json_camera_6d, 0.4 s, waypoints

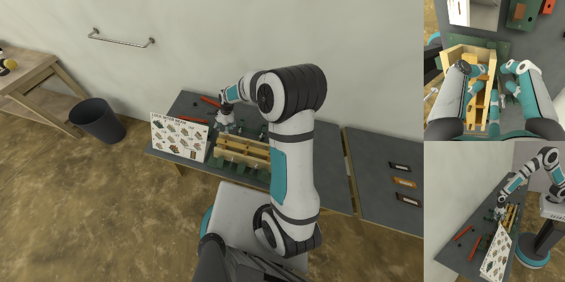R 75 -84 888, 0 49 87, 89 -40 22, 48, tips 0 -32 147, 31 -10 146, 19 26 147, -19 26 147, -30 -10 147. Base. Camera 949, 0 -50 -86
{"arm": {"position": [0.075, -0.084, 0.888], "rotation": [-0.457, -0.775, 0.437, 0.889, -0.398, 0.225], "gripper": 0.048, "thumb": [0.000, -0.032, 0.147], "index": [0.031, -0.010, 0.146], "middle": [0.019, 0.026, 0.147], "ring": [-0.019, 0.026, 0.147], "little": [-0.030, -0.010, 0.147]}, "base": [0.000, 0.000, 0.000]}

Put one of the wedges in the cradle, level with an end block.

{"arm": {"position": [0.067, -0.108, 0.909], "rotation": [-0.846, -0.465, 0.261, 0.533, -0.734, 0.421], "gripper": 0.048, "thumb": [0.000, -0.032, 0.147], "index": [0.031, -0.010, 0.146], "middle": [0.019, 0.025, 0.147], "ring": [-0.019, 0.026, 0.147], "little": [-0.030, -0.010, 0.147]}, "base": [0.000, 0.000, 0.000]}
